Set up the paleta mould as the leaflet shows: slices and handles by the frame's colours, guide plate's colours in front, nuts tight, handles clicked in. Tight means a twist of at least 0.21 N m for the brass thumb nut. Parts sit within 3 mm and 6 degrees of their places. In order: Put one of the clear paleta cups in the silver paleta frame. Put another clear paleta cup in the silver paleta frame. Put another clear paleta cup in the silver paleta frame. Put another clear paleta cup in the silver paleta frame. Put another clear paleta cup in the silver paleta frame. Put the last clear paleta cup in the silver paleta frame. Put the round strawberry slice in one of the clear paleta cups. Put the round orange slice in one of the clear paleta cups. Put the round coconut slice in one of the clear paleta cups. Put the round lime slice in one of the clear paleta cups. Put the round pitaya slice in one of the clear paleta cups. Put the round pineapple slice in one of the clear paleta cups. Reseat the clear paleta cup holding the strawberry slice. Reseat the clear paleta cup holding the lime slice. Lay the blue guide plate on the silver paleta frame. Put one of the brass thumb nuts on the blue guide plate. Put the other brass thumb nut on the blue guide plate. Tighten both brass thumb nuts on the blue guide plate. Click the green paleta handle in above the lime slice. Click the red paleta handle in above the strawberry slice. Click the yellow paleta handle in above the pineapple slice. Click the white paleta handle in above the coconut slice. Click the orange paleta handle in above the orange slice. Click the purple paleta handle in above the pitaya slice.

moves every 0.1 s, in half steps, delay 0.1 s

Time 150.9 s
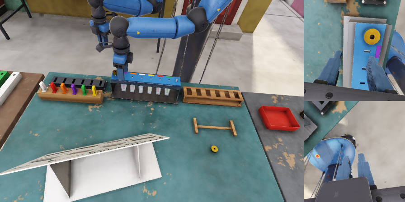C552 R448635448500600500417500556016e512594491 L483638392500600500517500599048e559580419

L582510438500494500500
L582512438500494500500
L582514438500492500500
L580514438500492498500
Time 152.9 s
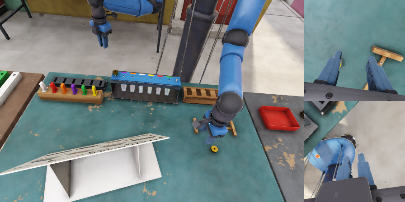C552 R448635448500600500417500556016e512594491 L573658327500600500487500599048e595588404

L552510460
L532506476498498498500
L514504489498498498500
L504500497
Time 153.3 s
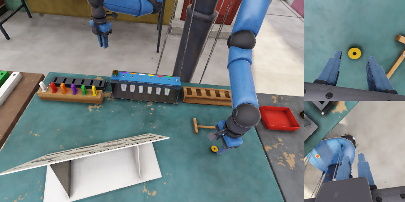C552 R448635447500600500417500556016e512594491 L583661320500600500484500599048e597586397

hold
hold
hold
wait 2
L500500498
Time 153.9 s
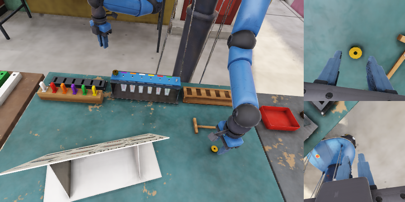C552 R448635447500600500417500556016e512594491 L583661320500600500484500599048e597585397

hold
hold
hold
L501510504
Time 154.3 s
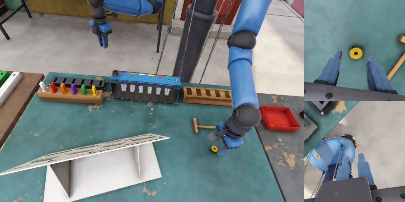C552 R448635448500600500417500556016e512594491 L583661319500600500484500599048e597585396

L503522506
L503534506
L500538502
L500534502
